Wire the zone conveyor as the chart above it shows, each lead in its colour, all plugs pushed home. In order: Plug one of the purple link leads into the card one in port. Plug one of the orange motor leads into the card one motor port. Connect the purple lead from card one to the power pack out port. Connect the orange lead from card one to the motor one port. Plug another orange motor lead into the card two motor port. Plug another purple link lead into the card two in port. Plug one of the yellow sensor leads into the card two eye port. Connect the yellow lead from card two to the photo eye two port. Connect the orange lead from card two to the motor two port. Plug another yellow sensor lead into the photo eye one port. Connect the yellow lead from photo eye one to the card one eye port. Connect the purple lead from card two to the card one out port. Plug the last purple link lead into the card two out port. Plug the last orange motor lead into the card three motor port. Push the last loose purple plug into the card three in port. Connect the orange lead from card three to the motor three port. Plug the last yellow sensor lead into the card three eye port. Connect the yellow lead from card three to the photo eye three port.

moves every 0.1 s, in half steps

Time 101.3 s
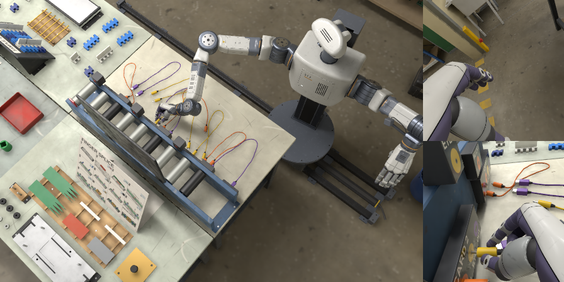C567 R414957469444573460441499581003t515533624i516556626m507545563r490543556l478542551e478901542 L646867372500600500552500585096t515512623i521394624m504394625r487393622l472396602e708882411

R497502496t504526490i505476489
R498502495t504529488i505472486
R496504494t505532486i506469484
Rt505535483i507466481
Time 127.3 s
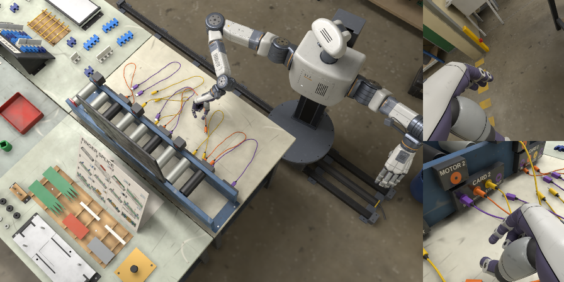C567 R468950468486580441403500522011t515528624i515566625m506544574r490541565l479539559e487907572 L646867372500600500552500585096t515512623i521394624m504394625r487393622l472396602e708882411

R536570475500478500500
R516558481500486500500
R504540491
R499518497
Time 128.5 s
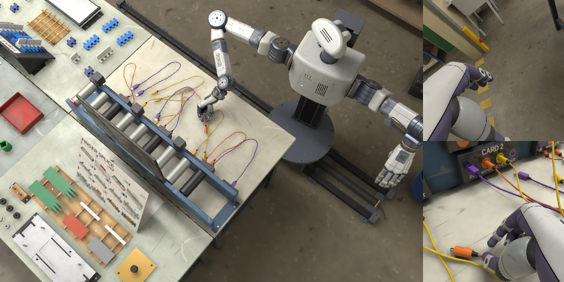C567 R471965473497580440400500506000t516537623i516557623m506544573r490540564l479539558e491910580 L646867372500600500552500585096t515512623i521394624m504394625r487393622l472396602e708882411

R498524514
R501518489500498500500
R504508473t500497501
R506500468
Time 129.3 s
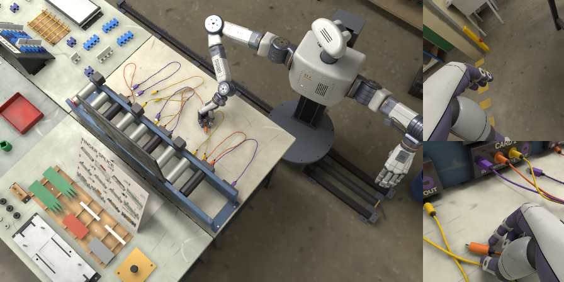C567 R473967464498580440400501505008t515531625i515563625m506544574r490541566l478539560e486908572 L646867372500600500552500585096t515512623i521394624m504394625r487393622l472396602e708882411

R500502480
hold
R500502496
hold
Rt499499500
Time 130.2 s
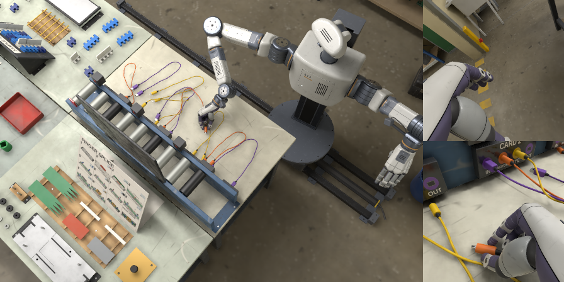C567 R473967462498580440400500505003t516534625i516561626m506544574r490541566l478539560e485907568 L646867372500600500552500585096t515512623i521394624m504394625r487393622l472396602e708882411

R500504500t500509497i501490497m500500499r500500499l501500499
Rt501518494i503481493m500500497r500500497l501500497
R500506500t502524491i504476490
Rm500500497r500500497l500500497
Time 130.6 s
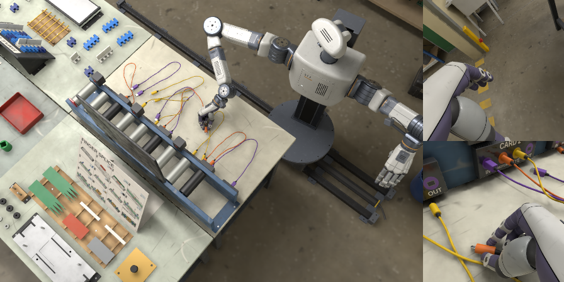C567 R473968462497580440400500505001t516535625i517558626m506544572r490540563l479540557e485907568 L646867372500600500552500585096t515512623i521394624m504394625r487393622l472396602e708882411

Rm500500497r500500497l500500498
R500500500m500500497l500500498
R500496500m500500497r500500497l501501498
R498486499
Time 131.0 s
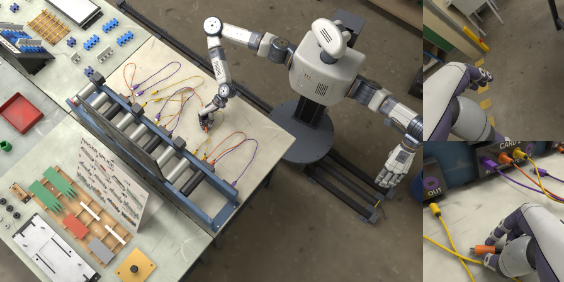C567 R473967462498580440400501505001t514535625i519558626m506544568r490540560l479540554e485907568 L646867372500600500552500585096t515512623i521394624m504394625r487393622l472396602e708882411

R496474500500502500500t502517494i500484493m500500497r500501497l500501498
R485460499500510500500t502511497i499489496m500500497l500500498
R469450496500520500500i499489496m500500497r500501498l500500498
R454452494500528500500m500501497l500501498
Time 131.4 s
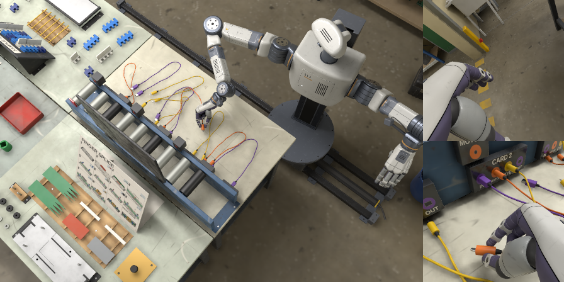C567 R468958462492580440401501515002t514534625i517558626m506544564r490541557l479541552e485906568 L646867372500600500552500585096t515512623i521394624m504394625r487393622l472396602e708882411

R445460494503532499500r499501499
R442464492503534499500
R442464492502536501500
R443466493500536500500r500501499
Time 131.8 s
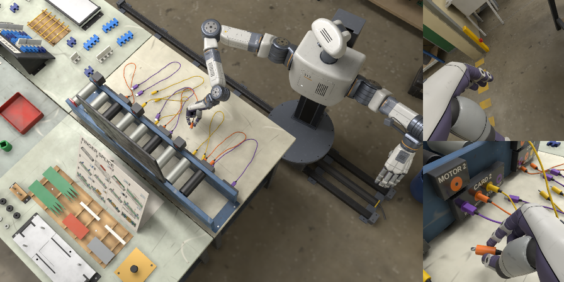C567 R455950461477580445408501539002t514534625i516558626m506545563r490542556l478542551e482903560 L646867372500600500552500585096t515512623i521394624m504394625r487393622l472396602e708882411

R442466492500536500500
R440464492502536501500
R443466491502534501500t501512496
R443470484502530501500
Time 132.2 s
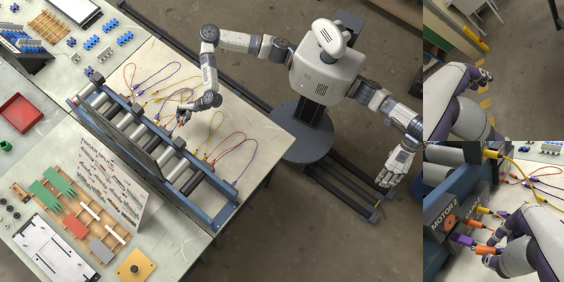C567 R442943459464581453421501561002t514534625i516558626m506545563r490543556l478542551e480899550 L646867372500600500552500585096t515512623i521394624m504394625r487393622l472396602e708882411

R446474479502526501500
R458484476500516500500
R476496480
R489500490500502500500
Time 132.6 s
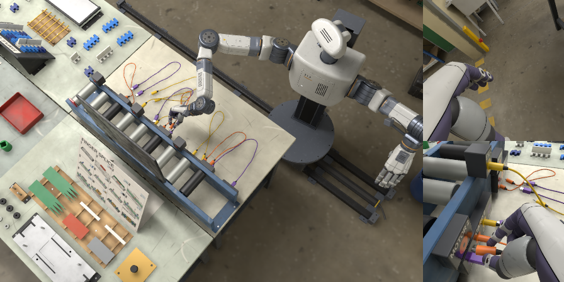C567 R434940455460581457427501569002t513534625i516558626m506545563r490543556l478542551e479896540 L646867371500600500552500585096t515512623i521394624m504394625r487393622l472396602e708882411

hold
hold
R500500500
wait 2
R499500497500502500500
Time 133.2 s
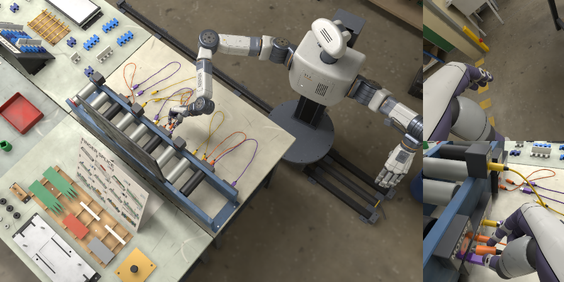C567 R434940455460581457428501569002t513534625i516558626m506545563r490543556l478542551e479896539 L646867372500600500552500585096t515512623i521394624m504394625r487393622l472396602e708882411

R499500497500506500500
R498500495500512500500
R499500493500516500500
R499498493500514500500
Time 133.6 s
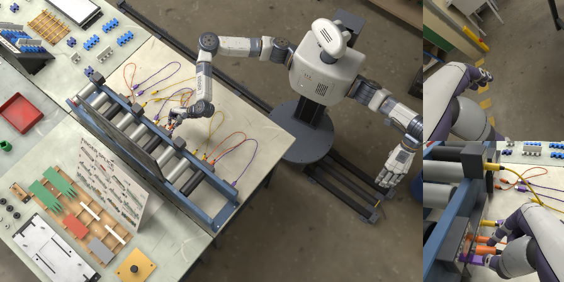C567 R434940454457581460433501575002t513534625i516558626m506545563r490543556l478542551e479896535 L646867372500600500552500585096t515512623i521394624m504394625r487393622l472396602e708882411

R498498495500510500500
R495500496
R494500493
R493500490
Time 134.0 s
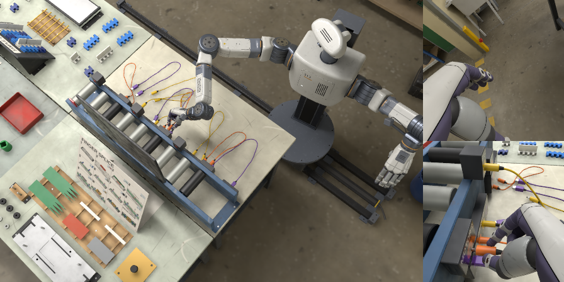C567 R432940452455581462437501578002t513534625i516558626m506545563r490543556l478542551e479895532 L646867372500600500552500585096t515512623i521394624m504394625r487393622l472396602e708882411

R493500490500502500500
hold
Rt502514496i502486495
R497502496t503516495i502484494
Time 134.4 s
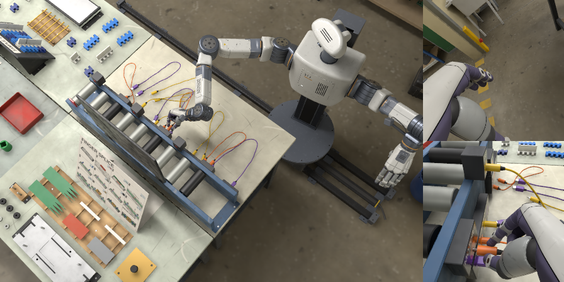C567 R432940452455581463438501578002t512535624i516558626m506545563r490543556l478542551e479895531 L646867372500600500552500585096t515512623i521394624m504394625r487393622l472396602e708882411

Rt504518494i503482493
Rt505520493i504480492
Rt506525490i505475488
Rt506531486i504468483
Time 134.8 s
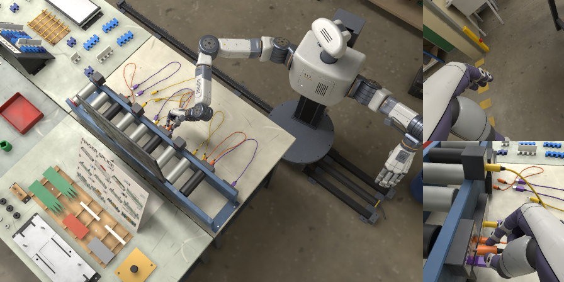C567 R432940452455581463438501578000t512537624i518558626m506545562r490543556l478542551e479895531 L646867372500600500552500585096t515512623i521394624m504394625r487393622l472396602e708882411

R498502495i504468483
R498502495t508531485
R499502493
hold
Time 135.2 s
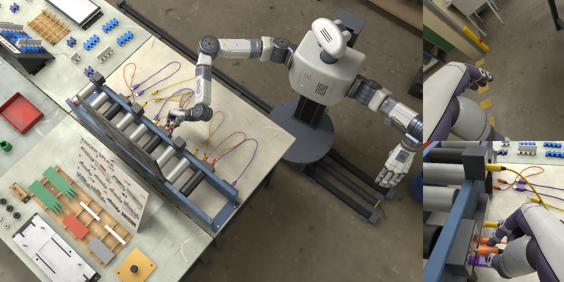C567 R432940451454581463438501578000t510537624i516558626m506545562r490543556l478542551e479895530 L646867372500600500552500585096t515512623i521394624m504394625r487393622l472396602e708882411

R498502490
hold
R498502490
R498504490
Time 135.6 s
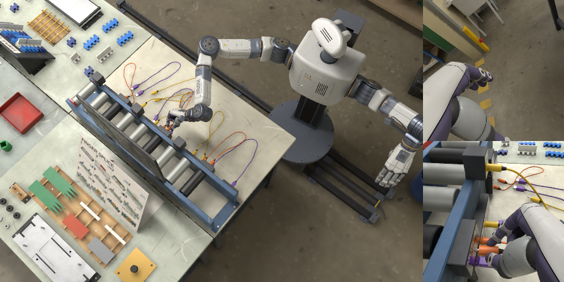C567 R431940451454581463438501579000t510538623i516558626m506545562r490543556l478542551e479895530 L647867372500600500552500585096t515512623i521394624m504394625r487393622l472396602e708882411

R497504488t510530486
hold
hold
hold
R499502488t512534483i508463479
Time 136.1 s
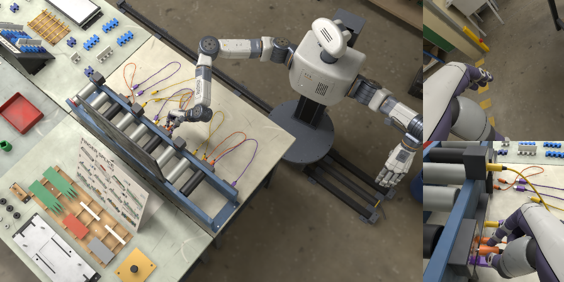C567 R431940451454581463438501579000t510538623i516558626m506545562r490543556l478542551e479895529 L647867372500600500552500585096t515512623i521394624m504394625r487393622l472396602e708882411

R500502487t512535482i508462478
R498504486
R496504485
hold
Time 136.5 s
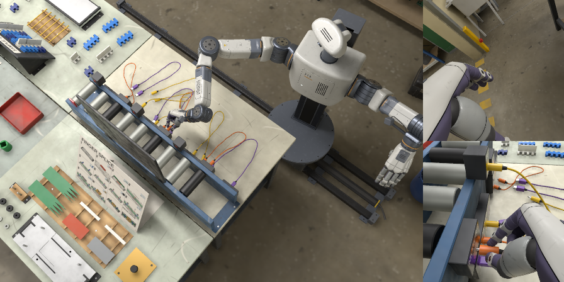C567 R431940451454581464438501579000t510538623i516558626m506545562r490543556l478542551e479895529 L647867372500600500552500585096t515512623i521394624m504394625r487393622l472396602e708882411

R497504483
R495504482
R495504482
R493504481e502494492
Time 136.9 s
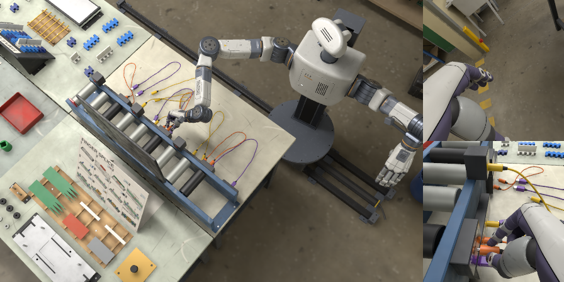C567 R431940450454581464439501579000t509538623i516559626m506545562r490543556l478542551e479895528 L647866372500600500552500585096t515512623i521394624m504394625r487393622l472396602e708882411

R494506480t514535482e502490490
Rt511535481e501494487
R493506481
R493506481
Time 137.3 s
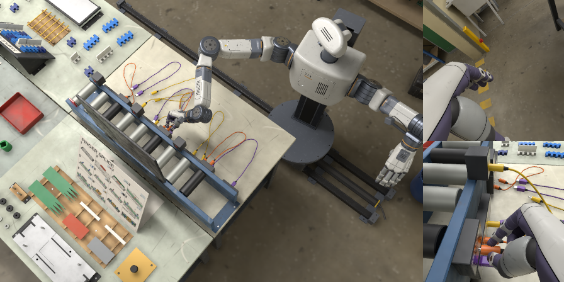C567 R431940450454581464439501579000t507540622i516559626m506545562r490543556l478542551e479894527 L647866372500600500552500585096t515512623i521394624m504394625r487393622l472396602e708882411

hold
R495508491t510520489i504479486
Ri502489493
Ri502488492
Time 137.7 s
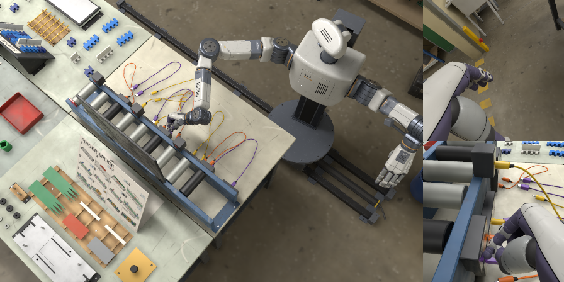C567 R430941447455581463437501578000t509554617i520537616m506545562r490543556l478542551e479894526 L647867372500600500552500585096t515512623i521394624m504394625r487393622l472396602e708882411

Rt510517490
Rt506486508i497515509m500498512r500497510l501497509
Rt505485508
Rt506490506i498512506r500499508
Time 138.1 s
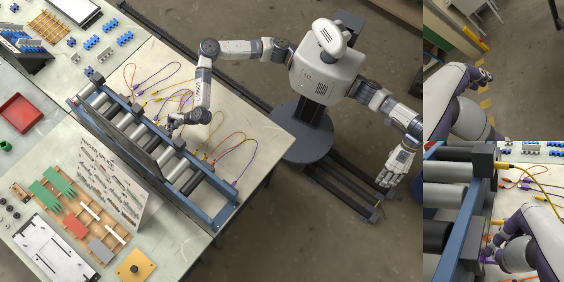C567 R430940448455581463437501578000t509551619i519541621m506543569r490540561l479539556e479894526 L647867372500600500552500585096t515512623i521394624m504394625r487393622l472396602e708882411

Rt505479504i498522504m500500502r500500502
Rt505479503i498520503m500500501
R500500500i498521503
Rt503492501
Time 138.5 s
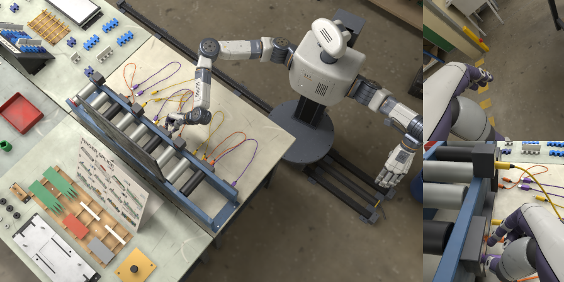C567 R430941447455581463438501578004t512533623i517560626m506543574r490540566l479539560e479894526 L646867372500600500552500585096t515512623i521394624m504394625r487393622l472396602e708882411

R504494502t503496501
R506482505t503497501i499501500
R514484513499494502500t503498500
R526500521499482502500t501500500
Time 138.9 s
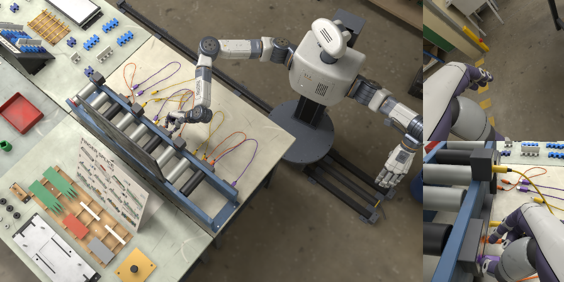C567 R432938449455581462436501577012t515527624i516566626m506543575r490540566l479539560e479893529 L646867371500600500552500585096t515512623i521394624m504394625r487393622l472396602e708882411

R533530524499472502500t500501500
R535564521499468502500
R527588513499470502500
R517592506499478502500
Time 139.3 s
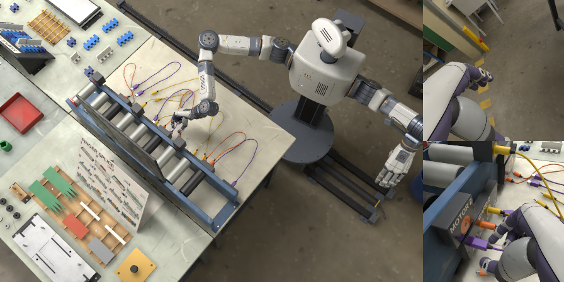C567 R439950453463580453421500562011t515528624i515566626m506543575r490540566l479539560e478899541 L646867372500600500552500585096t515512623i521394624m504394625r487393622l472396602e708882411

R508576502499486502500
R504552502500492500500
R502528501
hold
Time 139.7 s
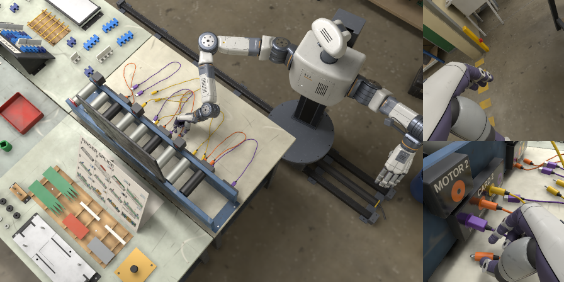C567 R440961453466579450417499556011t515528624i516565626m506543575r490540566l479539560e478903542 L646867372500600500552500585096t515512623i521394624m504394625r487393622l472396602e708882411

R500506500i499500500
hold
hold
R496510498499490497500
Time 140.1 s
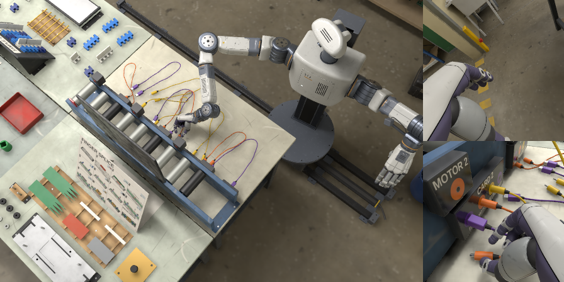C567 R440962453466579450417499556011t515528624i515565626m506543575r490540566l479539560e478903542 L646867372500600500552500585096t515512623i521394624m504394625r487393622l472396602e708882411

R493518497499478497500
R491520496499474497500
R492522494501474498500
R494528495501484498500
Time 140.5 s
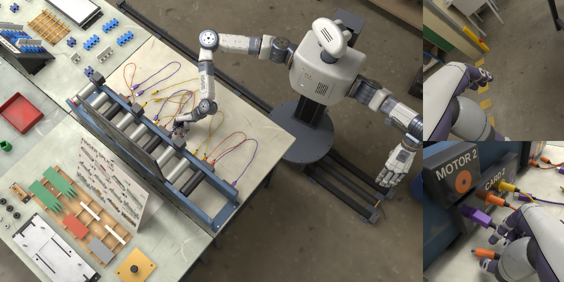C567 R440964452475580445409500541011t515528624i515564625m506543575r490540566l479539560e479904547 L647867372500600500552500585096t515512623i521394624m504394625r487393622l472396602e708882411

R495532496
R494526495499498497500i499502500
Ri499503500
hold
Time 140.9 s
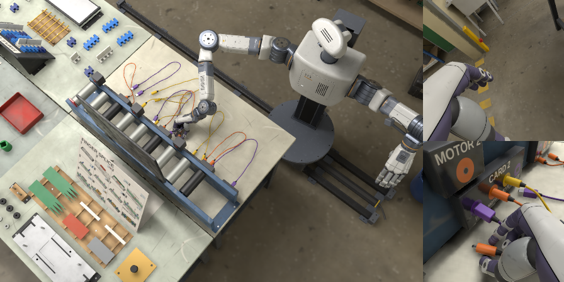C567 R440968451476579444408500539010t516528624i515563625m506543575r490540566l479539560e479905547 L647867372500600500552500585096t515512623i521394624m504394625r487393622l472396602e708882411

Rt499500500
R496508498t499505500i500498500
R496506498i500497500
R498506499t499505500i500497500
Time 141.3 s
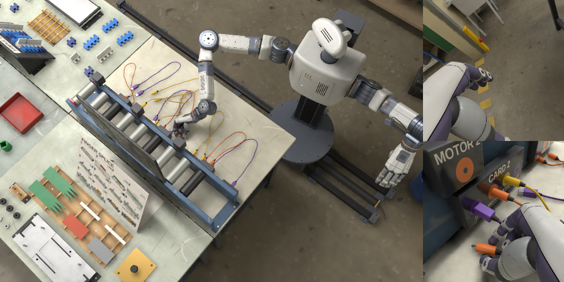C567 R440968452477579444408500539007t516531624i515562625m506543575r490540566l479539560e479905547 L647867372500600500552500585096t515512623i521394624m504394625r487393622l472396602e708882411

R498506499500500500500t499505500i501497501
Rt499505500i501496501
Rt499501500i500499500
R496508498t499511497i501490497m500500498r500501499l500500499
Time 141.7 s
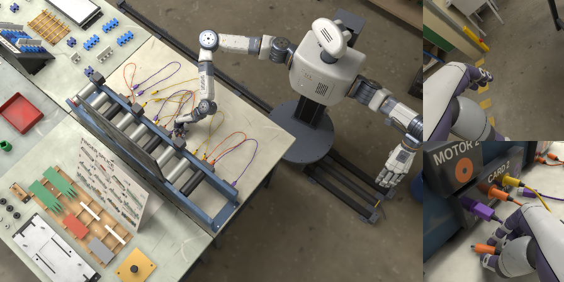C567 R440967452476579444408500539003t516533625i516560626m506543575r490540566l479539560e479905547 L647867372500600500552500585096t515512623i521394624m504394625r487393622l472396602e708882411

Rt500520493i503481493m500500497r500500497l500500497
Rt501525491i504477491m500500497l501500497
Rm500500497r500500497
Rm500500497r500500497l501501497
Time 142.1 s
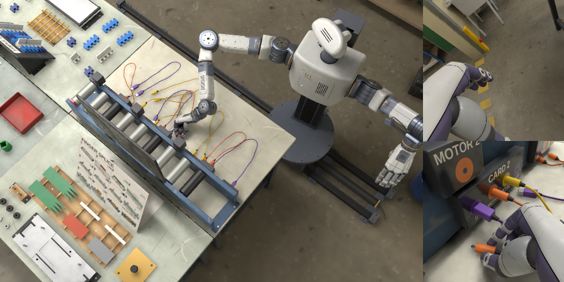C567 R440968452476579443408500539001t516535625i516558626m507543571r490540563l479539557e479905547 L647867372500600500552500585096t515512623i521394624m504394625r487393622l472396602e708882411

R498504499m500500497
R498500499m500500497r500500497l500500498
R496488498m500500497r500501497l500500498
R496470500501502498500e502484505
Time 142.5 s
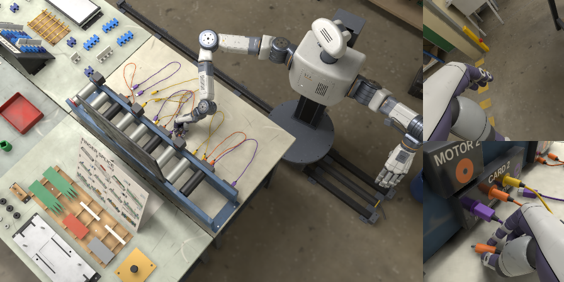C567 R440967452477579444408500539001t516535625i516559626m507544568r490540560l479539554e479905548 L646867372500600500552500585096t515512623i521394624m504394625r487393622l472396602e708882411

R496440503500508500500i504477490m500500497r500501498l500501498
R497418507500516500500
R497420516501526498500
R494428522503534499500m500501498r499501499l500501499
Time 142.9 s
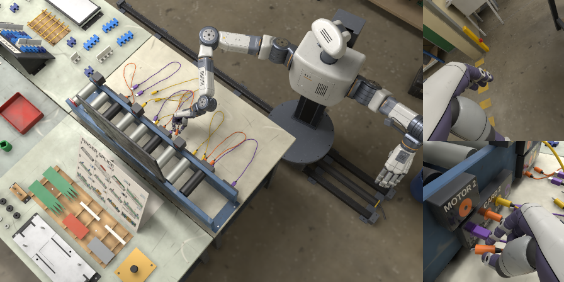C567 R439952454471580447413501549000t514536625i519559626m507544565r490541557l479540552e479901548 L646867372500600500552500585096t515512623i521394624m504394625r487393622l472396602e708882411

R491438518503538499500
R487446509503534499500
R480464495501522498500r500502499l500501500
R479486484500510500500t505520493i500480492
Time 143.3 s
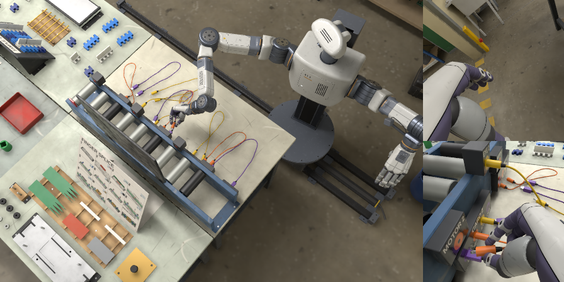C567 R435941456461580456426501568000t512536624i519558626m507545563r490542556l478541551e479897542 L646867372500600500552500585096t515512623i521394624m504394625r487393622l472396602e708882411

R487498485t505513496i499487495
Rt505511497i499489496
hold
Rt503512496
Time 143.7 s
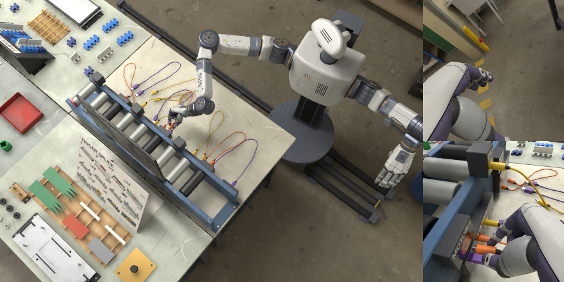C567 R434941454460580456427501568002t514535625i516559626m507545563r490543556l478542551e479897540 L646867372500600500552500585096t515512623i521394624m504394625r487393622l472396602e708882411

Rt501513496i502488496
hold
R500500500500504500500
R501498498500508500500
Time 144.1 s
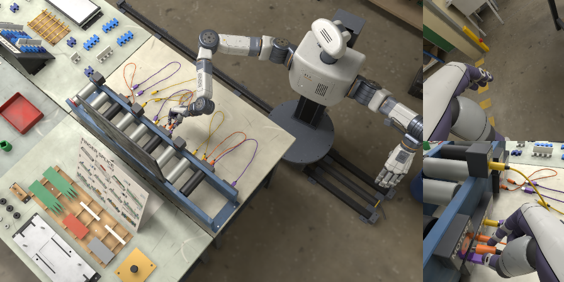C567 R434941454459580457428501569002t514535625i516559626m507545563r490543556l478542551e479897539 L646867372500600500552500585096t515512623i521394624m504394625r487393622l472396602e708882411

R500496496500512500500t500512496
R498496495500514500500
R500496496500512500500
R500498496502510501500
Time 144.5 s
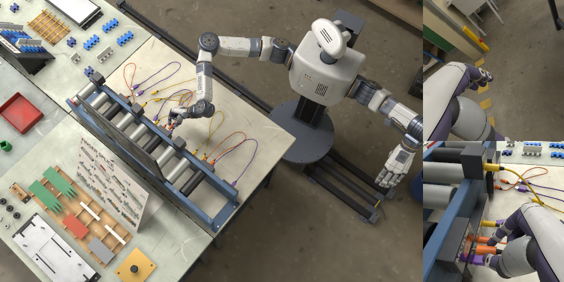C567 R433940454455580460434501575002t513535625i516559626m507545563r490543556l478542551e479896535 L646867372500600500552500585096t515512623i521394624m504394625r487393622l472396602e708882411

R498500495
R494500493
R491500491500502500500t500512496e501494489
R493500490e501490487
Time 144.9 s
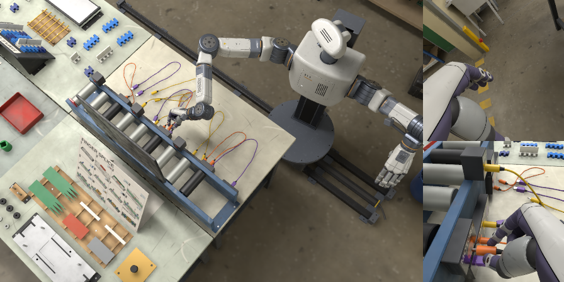C567 R432940452454580462436500577002t512535625i516559626m507545563r490543556l478542551e479895532 L646867372500600500552500585096t515512623i521394624m504394625r487393622l472396602e708882411

R496500494
Rt502513496i503486495
Rt502515495i503484494
Rt503517494i503482493
